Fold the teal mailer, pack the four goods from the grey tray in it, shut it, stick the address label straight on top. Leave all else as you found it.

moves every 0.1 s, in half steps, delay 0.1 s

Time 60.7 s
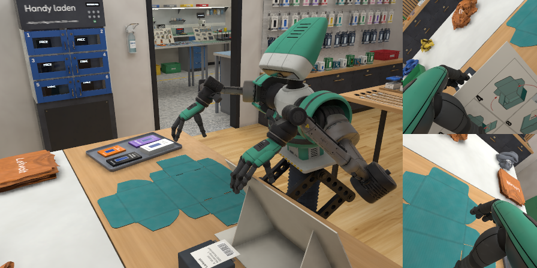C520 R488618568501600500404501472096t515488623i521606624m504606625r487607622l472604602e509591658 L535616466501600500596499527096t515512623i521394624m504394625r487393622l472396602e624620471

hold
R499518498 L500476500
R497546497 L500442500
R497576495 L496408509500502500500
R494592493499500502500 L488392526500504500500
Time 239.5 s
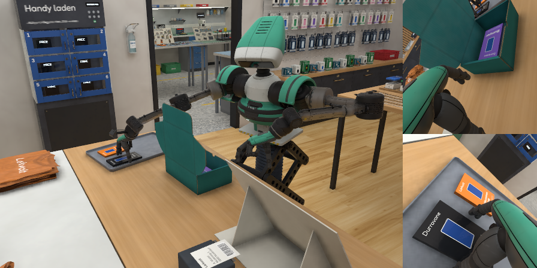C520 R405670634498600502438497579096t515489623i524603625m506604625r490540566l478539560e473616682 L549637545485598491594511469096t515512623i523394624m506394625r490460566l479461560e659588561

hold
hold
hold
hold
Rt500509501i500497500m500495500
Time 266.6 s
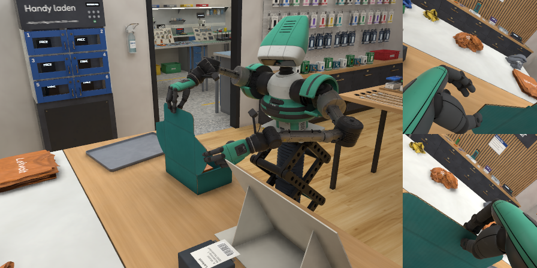C520 R474594579470594481423465447001t515536625i525553627m506552626r490540566l479539560e511570688 L507621530427542554559500581037t515479624i523427625m506427625r490460566l478460560e637610552

R543514530481500530500t502518493i497491496m499493496
R545522532473500540500m499492496r500500497l501500497
R543536530468500545500i498491496m499491496r500500497l500500498
R536548528467498548500i497490496l500500498
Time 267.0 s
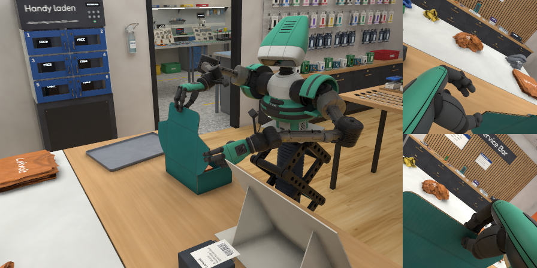C520 R481595585451581467433441455000t515539624i524552626m506552625r491540563l479539557e508570697 L507621530427542554559500581037t515479624i523427625m506427625r490460566l478460560e637610552

R528564522467498548500r500500497l500500498e486544504
R520574513469500547500e490550484
R510584506470500545500r499500497l500501498e494558469
R500582500470500543500e499566457
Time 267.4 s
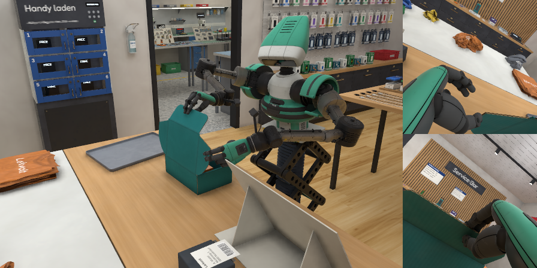C520 R487601589430554453455416470000t516542623i524554626m506554627r491540560l479539555e506576698 L508621530427542554559500581037t515479624i523427625m506427625r490460566l478460560e637610552

R493576496473500540500t501514495i497489496r500501498l500501498e505566449
R492562494478500533500t501512495i498492497m500493496r500501499
R499530498487500520500t500505498i500498499m500497499r500500501l501500500
R512498507t500501499i500501500m500499500l500499501
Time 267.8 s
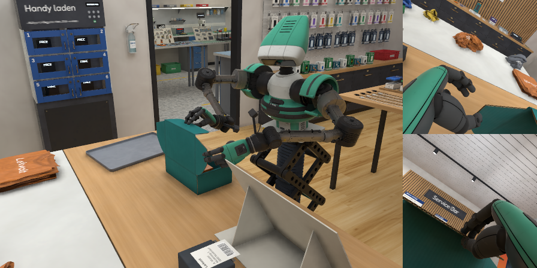C520 R486614588419520445484402489001t515538624i524554626m506555626r490541557l478541552e506589689 L507621530427542554559500581037t515479624i523427625m506427625r490460566l478460560e637610552

R527472518t500500499i500501500m499500500
R540460527t500499500i500501500m500501500l500500501
R550466532t500498500i500502500m500502500e498474515
R547478539499500498500i499502499m500502499e498480515
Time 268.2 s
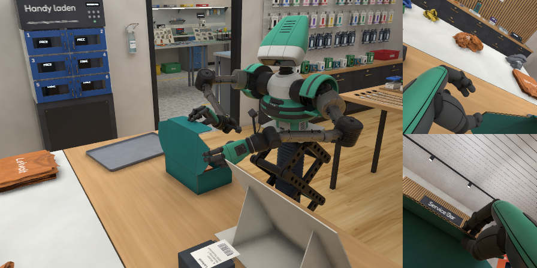C520 R491609591419519444485402489003t515538623i524556627m505556627r490540559l478540553e506586691 L507621530427542554559500581037t515479624i523427625m506427625r490460566l478460560e637610552

R516492552497498488500t500492500i500512499m500509498r500500502l500500502e489486544
R476502566496492476500t500486501i499516499m500516498r500500504l500500503e481492586
R448506580491486459500t500484501i500515499m501515499r500500504e480496623
R442508585488482445500t500490500i500507499m501508500r500500504e489498648
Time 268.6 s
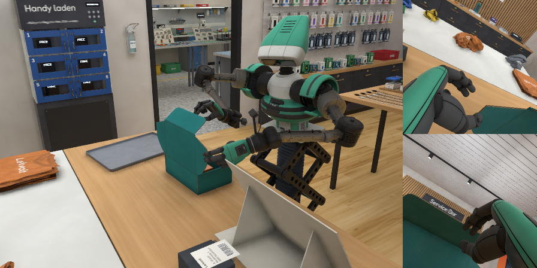C520 R494608603424526441474404490028t515527624i524570626m505569625r490540562l478540556e503583707 L507621529427542554559500581037t515479624i523427625m506427625r490460566l478460560e637610552

R439508582486478438500t500496500i500501500r500500502l500500502e505504660
R435508577486478438500r500500502e521504660
R432514572488478437500e534512648
R427518569488478437500r500500501e544518631
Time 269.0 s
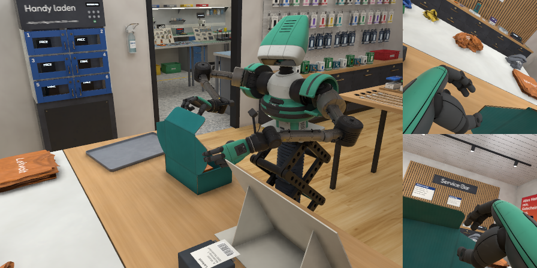C520 R482611619449547428438422493039t515520624i524573625m506574625r490540565l478540558e506584738 L507621530427542554559500581037t515479624i523427625m506427625r490460566l478460560e637610552

R422520564486478438500l501499501e548520614
R416520559486478438500
R411524548488478437500
R407524532488476437500
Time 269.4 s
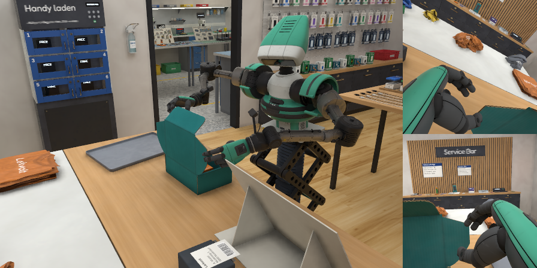C520 R468615630484554418412455488038t515520624i524573625m506574625r490540566l479539559e514587756 L507621530427542554559500581037t515479624i523427625m506427625r490460566l478460560e637610552

R404524506487476435500
R403520484486478440500
R411510461491486457500
R430508446496494476500
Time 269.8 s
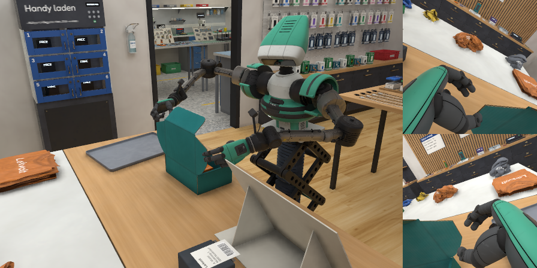C520 R451620631519545413403493475038t515520624i524573625m506574625r490540566l479539559e509575742 L507621530427542553559500581037t515479624i523427625m506427625r490460566l478460560e637610552

R468508440499498490500
R495508450
R507504471
R505502488
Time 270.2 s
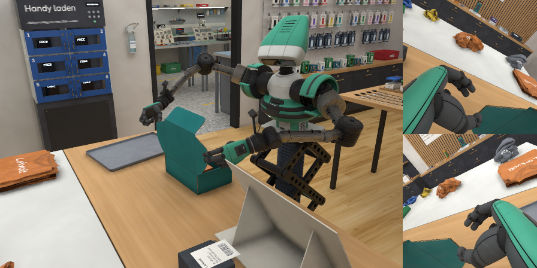C520 R444621621524542413404500473038t515520624i524573625m506574625r490540566l479539559e506573731 L507622529427542554559500581037t515479624i523427625m506427625r490460566l478460560e637610552

hold
hold
hold
hold
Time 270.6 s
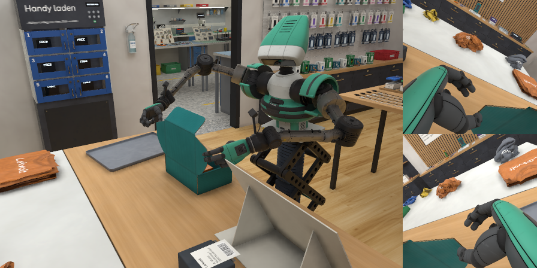C520 R445621620524542413403500474038t515520624i524573625m506574625r490540566l479539559e506574731 L507621530427542554559500581037t515479624i523427625m506427625r490460566l478460560e637610552

R517500487499498502500t500503500i500498500m500498500 L499502519499500502500t500497500i500502500m500502500
R533500475t500508500i500493500m500493500 L494502539t500492500i500507500m500507500
R537500468499500502500t500512500i500488500m500488500 L485502547t500488500i500511500m500512500
R529498470t500504500i500495500m500495500 L481498540t500495500i500504500m500505500
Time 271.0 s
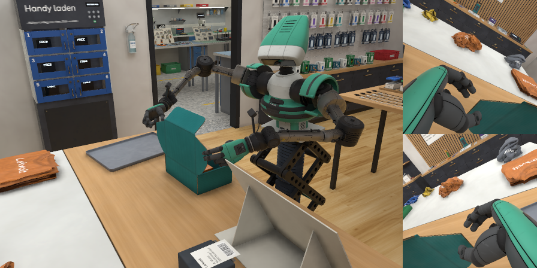C520 R449621616524542413404499473029t515525624i524569625m506569625r490540566l479539559e506576731 L506622534426542553559501581028t515474624i523431625m506432625r490460566l478460560e638610552

R517500479t500504500i500495500m500495500 L486500524t500496500i500504500m500505500
Rt500503500i500495500m500495500 Lt500497500i500504500m500505500
Rt500504500m500495500 Lt500496500
Rt500505500i500494500m500495500 Lt500495500i500505500m500505500
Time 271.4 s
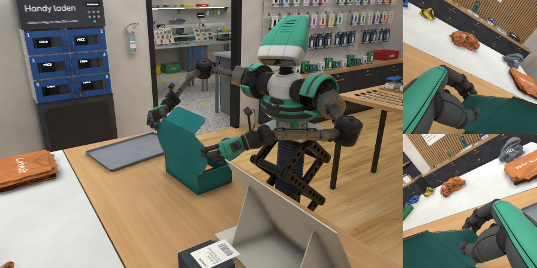C520 R452621613523542412404498473013t515532625i524560626m506560625r490540566l479539559e505579731 L504622538426542553559501581013t515467624i523439625m507440625r490460566l478460560e636610552

Rt500505500i500495500m500495500 Lt500495500i500505500m500505500
Rt500505500i500494500m500495500 Lt500495500i500505500m500505500
Rt500505500i500494500m500495500 Lt500495500i500505500m500506500
Rt500505500m500495500 Lt500495500i500505500m500501500
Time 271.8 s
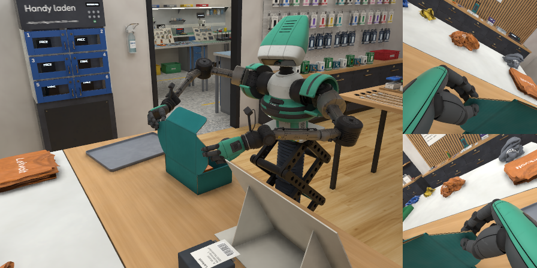C520 R452621613523542412404498473002t515537625i524553626m506555626r490540566l479539559e505579731 L504622538426542553559501581002t515462625i524445625m507445626r490460566l478460560e636610552

Rt500504499i499498499m500498499 Lt500499499m500502499
Rt501509496i499497498m499496497r500501498l500500498 Lt501494498i499501499m499505498r500500499l501500499
Rt501515494i498495497m499494496r500500497 Lt501489496i499503498m499508496r500500497l500500498
R502500499500502500500r500500497l501500497 L501500504500496500500t502485494i499505497m499509495l501500497
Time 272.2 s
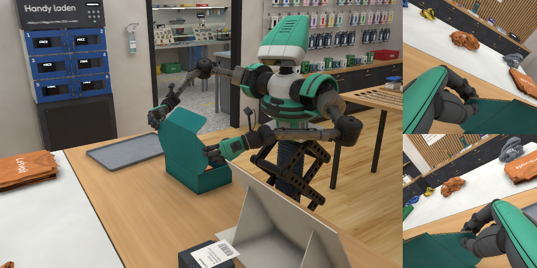C520 R452621613523542412404498473000t515539624i524552625m506554625r490540564l479539558e505579731 L504622538426542553559501581000t515461624i523447625m506446626r490460565l479460559e636610552

R514500505499514498500i498493497m500493496r500500497e501534529 L509502510499486498500m499508496r500500497
R528502511501528496500r500500497l501501498e503562545 L516502521501476498500t501486495m499509496r500500497l501499498e527506501
R540500512501538498500r500500497l500500498e506566546 L523502531501466498500r500500497l500500498
R548498508500540500500 L523502540502462499500r500500497l500500498
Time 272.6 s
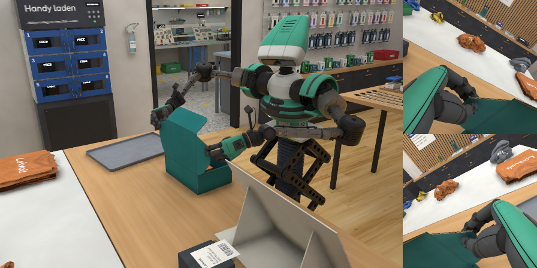C520 R455621614513542410401500485000t515539624i523552625m507555625r490540561l479540555e505585736 L506622540421542545550500587000t515460624i524448624m506445626r490460562l479460556e639609552

R556498500498542501500i499494498m499492497r500500497l500500498 L519502551500458500500
R566498491496544501500 L514502562501456502500r500499497l500499498
R573498479497546503500e483528451 L507502573501452504500
R571502469497548503500i498492497r500501498l500501498e479540421 L498506573501450504500e434554517
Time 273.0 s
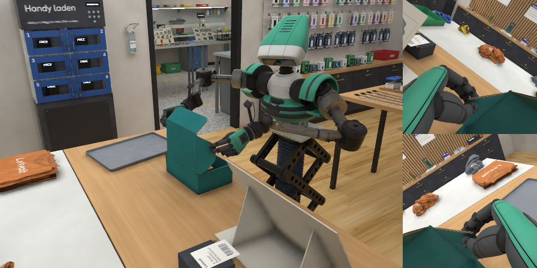C520 R464621616485542411401499516000t515540624i524553626m507554625r491540558l479540553e505593739 L510622549412543520522501598000t515460624i524447625m506447625r490460559l479459553e642615554

R565506464495548503500e483556401 L494510572500452506500i498506498r500499498l500499498e417554524
R561510465493544506500e491566395 L491514568498456507500e413550531
R560522476490534509500m499496498r499502499l500501499e501572415 L500524562496466509500m500506497e434548532
R556532494488520511500e510570452 L515534550493480512500r499498499e473540524
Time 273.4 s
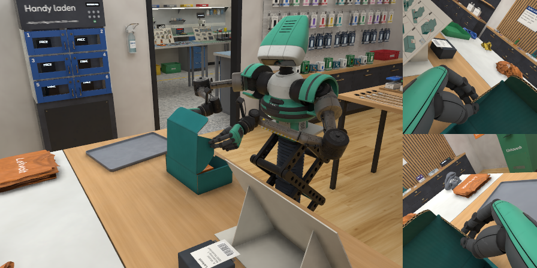C520 R476623611453537420413496549001t516538624i524555626m506553625r490541556l478541551e502606718 L510624562408537487487503599000t516462625i523446625m506447625r490459556l478458551e625628559

R551542507487506514500e515570488 L525546541489492515500e510534516
R547550513488500516500e521574509 L530554536489500515500e528530513
R541558514488496518500e528576520 L528560530489504515500e539534517
R535564516490494517500e532576527 L527566524489506515500e548544525
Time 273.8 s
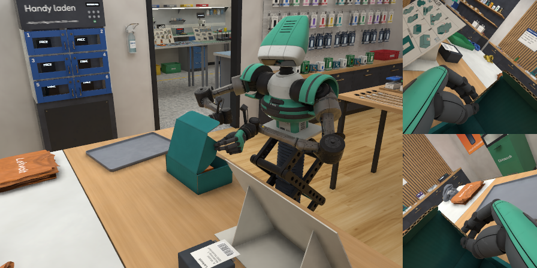C520 R483630614446526420416492554002t516538624i524556626m506554625r490542556l478542551e505616717 L516630567405526480481508598001t516461625i523444625m507446626r490457556l478458551e628632561

R525564516492490517500e532564537 L525568516489510513500e555544527
R515560517494484516500e533556547 L522564505488514511500e559532522
R505546513497484511500e529540546 L514548498489514507500e549516512
R503528503500490506500e517524527 L506530498
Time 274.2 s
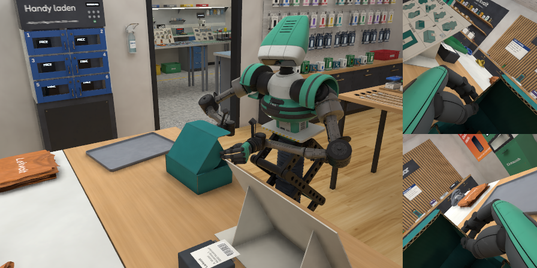C520 R487641619449514415414484549001t516539624i524556626m506554625r490542556l478542551e512632726 L522641569402513484486515598001t515461624i523444625m507446626r490457556l478458551e640640566

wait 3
Rt500507498i499494498m500497499
Rt500501500i500499500m500499500
Rt500499500i500501500m500501500
Rt500499500i499502500m500502500
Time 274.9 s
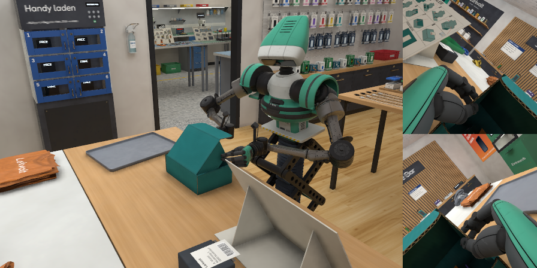C520 R488642619450513415414483548004t516537625i525557627m506554625r490542556l478542551e513633727 L522642569402512485487516598001t515461624i523444625m507446626r490457556l478458551e641641567

Rt500498500i499502500m500503500
Rt500497500i499502500m500503500
Rt500492500i500510500m500509500r500500503l500499503
Rt499494500i500510499r500499504
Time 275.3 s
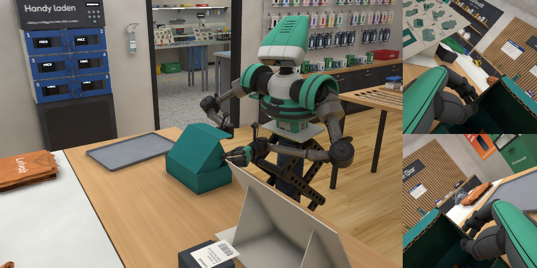C520 R488642618450513414414484548010t516535625i524561627m506557625r490542556l478542551e513633727 L522642569402512485487516598001t515461624i523444625m507446626r490457556l478458551e641641567

Ri500505498m500505500r500498507l501498506
Ri500498499l501499503
Rr500500504
Ri500497500r500500502l500500502
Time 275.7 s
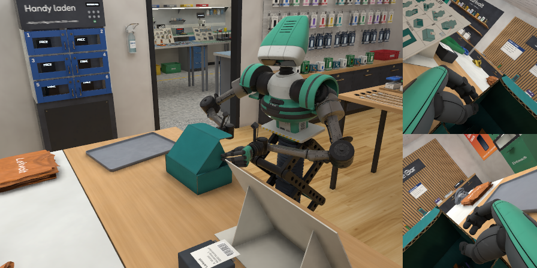C520 R488642618450513414413483547021t515529625i524566626m506564625r490540563l479540556e513633727 L522642569402512485487516598001t515461624i523444625m507446626r490457556l478458551e641641567

R506500509t500498500i500501500m500502500r500500502
R520498522i500501500r500500502e514512523
R523494540t500495500i500504500m500505500l500500502e523518541
R512490555t500493500i500506500m500507500e528514561
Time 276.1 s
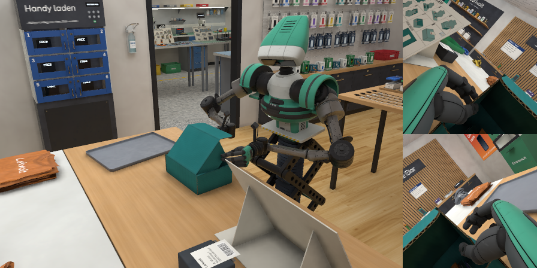C520 R490642621451514414413484547024t515528625i524566626m506566625r490541566l478539558e514633729 L522642569402512485487516598001t515461624i523445625m507446626r490457556l478458551e641640567

R491480562l501500501e527504572
R469464562e528492575
R453452549504496499500t500498500i500503500m500502500e516474568
R450444530514490496500t500493500i500507500m500507500
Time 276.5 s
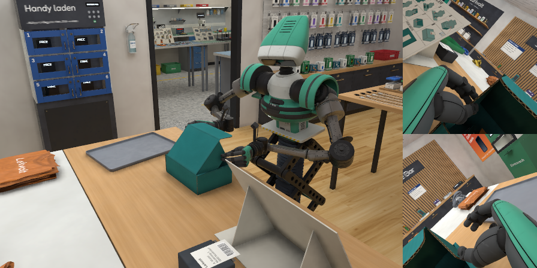C520 R486635634451515414413484546037t515521625i524572626m506573625r490541566l479539559e520633746 L522642569402512485487516598001t515461624i524444625m507446626r490457556l478458551e641640567

R455438510527482493500t500488500i500512500m500512500
R460430496543474491500t500484500i500516500m500516500
R471424485553468488500t500483500i500517500m500516500
R483422473557466487500
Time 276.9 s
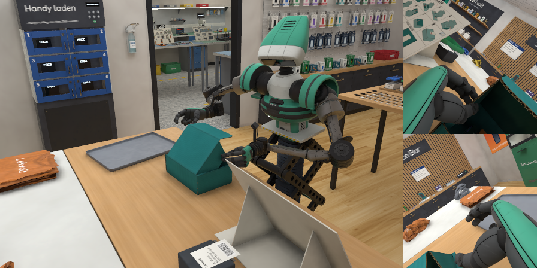C520 R479623634467540414406480527071t515504625i524591626m506590626r490541566l479539559e516618752 L522642569402512485487516598001t515461624i524444625m507446626r490457556l478458551e641640567

R498428459556464485500
R509440448556464485500
R521454437556462485500e451462407
R527470431558462485500
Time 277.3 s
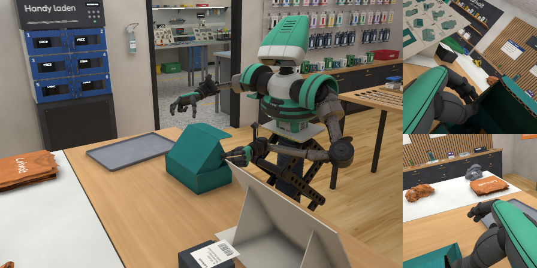C520 R480613626489568427401484500082t515498625i524596626m506595625r490541566l479539559e510611745 L522642569402512485487516598001t515461624i524444625m507446626r490457556l478458551e641641567

R532484425559462487500
R534498425557464487500
R537504426557464487500
R537510426556464485500
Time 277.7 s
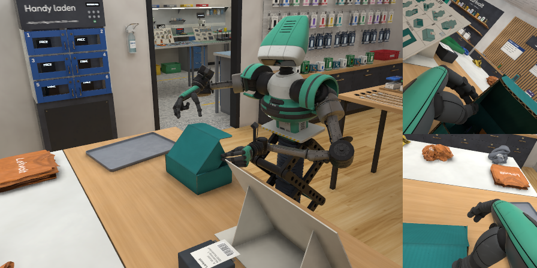C520 R487611613512591459404500471082t515498625i524596626m506595625r490541566l479539559e502604721 L522642569402512485487516598001t515461624i523444625m507446626r490457556l478458551e641641567

R537514426557464487500
R537518426555464488500
R539518428549468489500
R540520430541474491500
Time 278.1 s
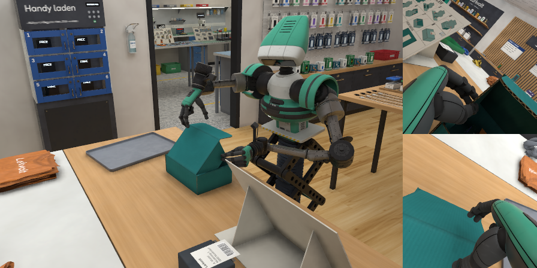C520 R497614598528596506417527450082t515498625i524596626m506595625r490541566l479539559e507593687 L522642569402512485487516598001t515461624i523444625m507446626r490457556l478458551e641641567

R536518439528482495500
R527514454
R516508473
hold
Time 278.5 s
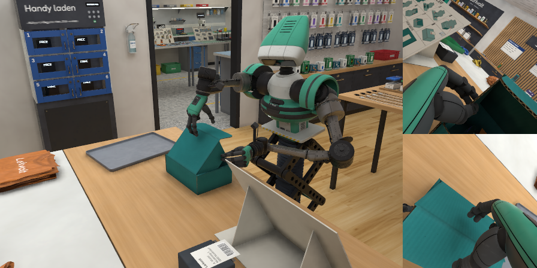C520 R503617589529593521423536448082t515498625i524596626m506595625r490541566l479539559e515589673 L522642569402512485487516598001t515461624i523445625m507446626r490457556l478458551e641641567

R499500498
hold
R498500499500500500500
hold
hold
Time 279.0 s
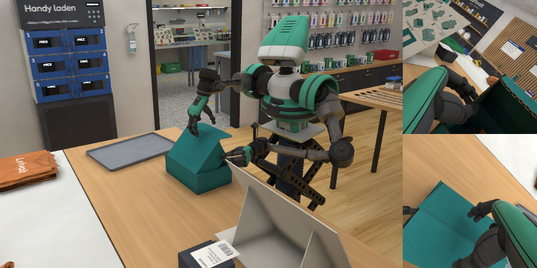C520 R503617588529594520422535448082t515498625i524596626m506595625r490541566l479539559e515589673 L522642569402512485487516598001t515461624i523445625m507446626r490457556l478458551e641640567

hold
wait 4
R512524507494500508500m500499500e482514525 Lt501477490i498513495m498513493r500500501
R524544514489500515500t501505501i500498500m500497500r500500499l500500499 Lt501478491i498512496m499512494
R523548517489500515500t501500500i500501500m500499500r500499500l500499500 Lt500492498i499504499m500504499r500501500
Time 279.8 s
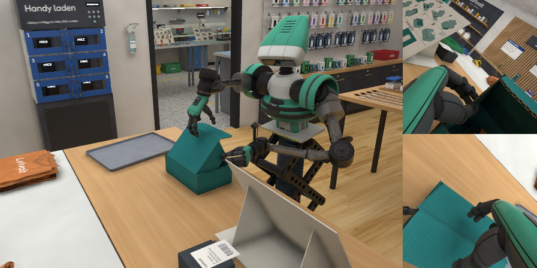C520 R504620589526595518421531447082t515498625i524596626m506595625r490541566l479539559e512592677 L522642569402512485487516598000t515461624i524445625m505447625r490457556l478458551e641641567

R513532509494500508500t500506500i499498500m500497500r500500499l500500499 L499506502t500501500i499499500m501498501r500500499
R505518503497500505500t500507500i499497500m500496500r500500497l500500497 L505502505t499501500i499498500m500497500
R504512501499500502500t500505500i500497500m500497500 L514500507t500499500i499500500m501499500e516504506
R502506501499500502500r500500497 L523498510t500499500i500500499m501500500e526510514
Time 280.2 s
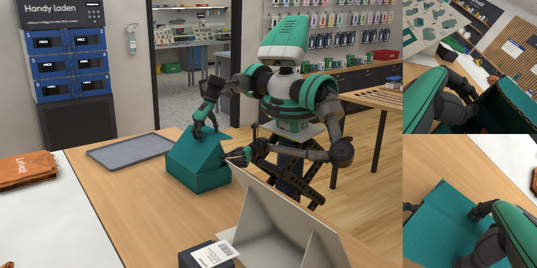C520 R506625590519597513419523446076t515503625i523594626m506593625r490540565l479539558e510595680 L522643570402513485487516598004t515463625i524443626m506445626r490457556l478458551e642641567

R502504501499500502500r500501497l500501498 L532498510t500502499i500498499m500497500e535512516
R502504501499500502500t500505500i500497500m500496500 L543492499t501509499i500490500m500490500r500500503l500501503e548502510
R502504499499500502500t500503500m500496500r500500498 L551488483t501512498m500489499r500501504e559490505
R500502500499500502500t500501500i500499500m500498500r500499500l501500500 L556480454t500508500r500502507l501502506e572474500
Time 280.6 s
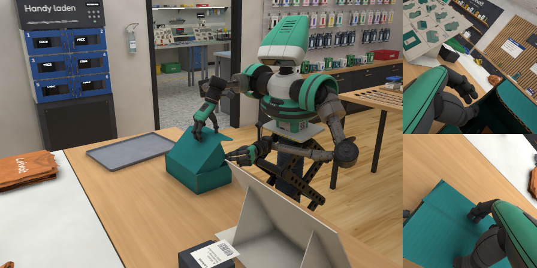C520 R507626591517598512419520445072t515505625i524592626m506591625r490541561l478540555e510595681 L530642570402513486488516598016t515469624i523437625m507439626r490457558l478459552e652641569

R500502500499500502500t500497500i500501500m500501501r500499503l500500502 L553476433498502499500t500501500i501500500m499498500e580462498
R502504501497500503500t500495500i500502500m500503501r500500505l500500503 L532484432483514490500t500503501i500496500m499495501r500499503l500500503e570452492
R502504501497500505500m500503500r500500504l500500503 L506494445466526482500t500507500i500492500m500492500r500500502l500500502e553450488
R502504501497500505500 L491504451457534476500r500500502e539456490
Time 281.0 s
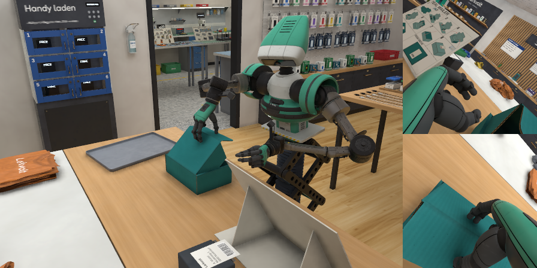C520 R507626591515598510418518445075t515503625i524592626m506592626r490540563l478540556e509596682 L538638560402515489492520598025t515474624i524433626m506433626r490459563l478460557e663635568

R501504502497500505500r500500501l501499502 L487506450454536475500r500501502e530466494
R501504502497500505500t500504500i500498500m500497500l501499501 L483508451452538473500l501500501e518480497
R502504501497500505500t500506500i500497500m500496500r500501498l500500499 L480508454452538473500r500501501e502498501
R502504501497500505500r500500497l500500497 L472508458452538473500e487510499
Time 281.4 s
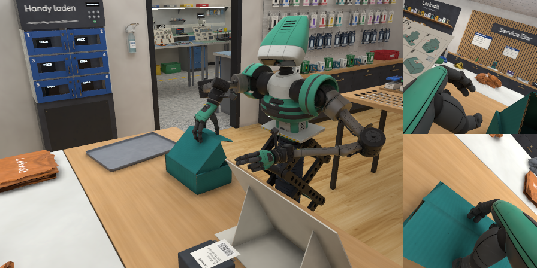C520 R507627591511599508418514445076t515502625i524592626m506593625r490540566l479539559e509596683 L535641550406534508525551582040t515481624i524426626m507426625r490459566l479461559e669628567

R502504501497500503500t500506500i500496500m500496500r500500497 L467506461452538473500e470506489
R502504501497500503500m500495500r500500497l500500498 L460506467452538473500e457496476
R502504501497500505500t500505500 L457506470452538473500e447490470
R502506501497500505500t500503500i500498500m500497500r499500500 L454508475452538473500
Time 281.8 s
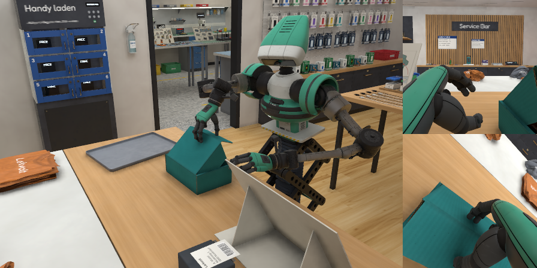C520 R507628591508600506417510445071t515505625i524590625m506591625r490540561l478540556e508597684 L528643543418554517554566552040t515481624i524426626m507426625r490460566l479461559e661628563

R501504502497500505500t500499500i500501500m501500500r500500502l500500502 L455506477452536473500
R501504502497500505500t500497500i500502500m500501500r500499503l500500503 L452506482452536473500
R501504502497500505500t500497500r500499503 L450506484452538473500
R502504501497500505500t500497500m500501500r500500502 L449506486452538473500
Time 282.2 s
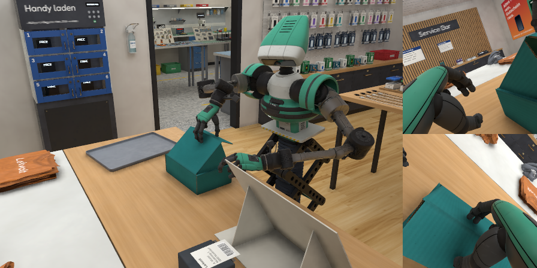C520 R507628591505600504417506445072t515504625i524591625m506591625r490540563l478540557e508597685 L521645539432571516573566518040t515481624i524426626m507426625r490460566l479461559e651627559

R502504501497500505500i500499500r500500502l501500501 L449506486452538473500
R502504501495500505500i500499500r500501501 L450508490452538473500
R501504502t500500499 L450508492452538473500
R501504502497500505500t500504500i500498500m500498500 L449510495452538473500
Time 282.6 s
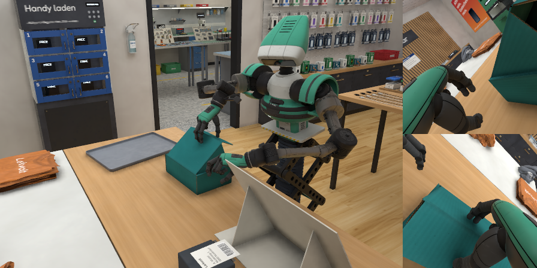C520 R507629591501600501417502444075t515502625i524591625m506591625r490540566l479540559e507598686 L511648535451587504583548471040t515481624i524426626m507426625r490460566l479461559e627622557

R501504502497500505500t501509501i500496501m500495500r500500497l500500498 L450510499452536473500
R502504499495500505500t500501500i500501500m500499500r500500501l500499501 L450512505454536475500
R500504500495500505500i500501500r500500501 L451512509457532478500
R501504502497500505500 L455512518473520484500
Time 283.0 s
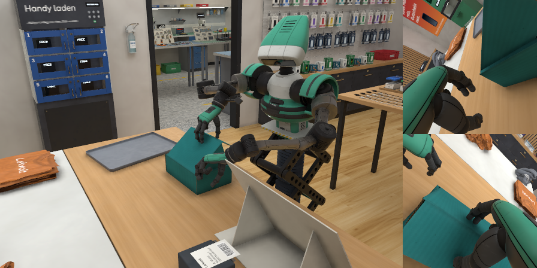C520 R508630591498600499417498444072t515503624i524590626m506590625r490540565l479539559e507599687 L501651535466593486577519439040t515481624i524426626m507426625r490460566l479461559e607615560

R501504502497500505500 L461510525488508493500
R502504501497500505500t500501500i500499500 L469510533
R502504499497500505500 L473510538
R502504499497500505500t500502501 L480510536
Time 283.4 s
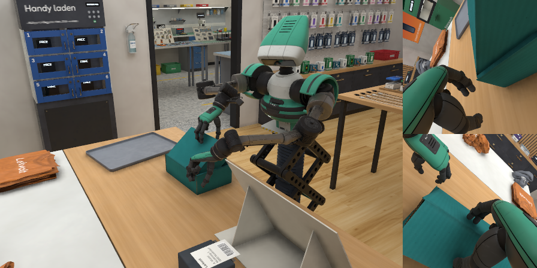C520 R508630591495600497417495445073t515503624i524590626m506590625r490540566l479539560e507599688 L494653539470593480574509433040t515481624i524426626m507426625r490460566l479461559e601613562

R502504499495500505500m500499500 L485508531
R502504501495500505500 L497506519
R501504502497500505500t501500500i500501500 L507506513
R500504500497500505500t500504500i500498500m500498500l500501499 L512504507
